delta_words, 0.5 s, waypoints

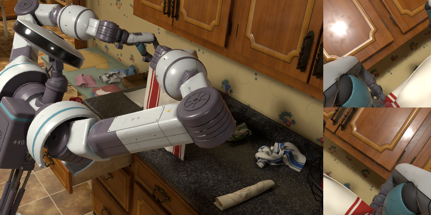R 152 605 1414, 32 85 41, 52 -52 67, 0, tips 20 50 152, 30 62 155, 5 59 153. L 8 616 1604, 47 86 20, -79 51 -33, 0, tips 24 -50 154, 33 -66 155, 7 -59 153. Base. Camera 1957, 3 47 88, 100 -6 0

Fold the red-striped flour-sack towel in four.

R right 39 down 24 away 30 tipleft 1 open 1t506530487i498478490m502491496 L right 39 down 25 away 30 tipleft 1t502464484i495523489m500508495 B500500500
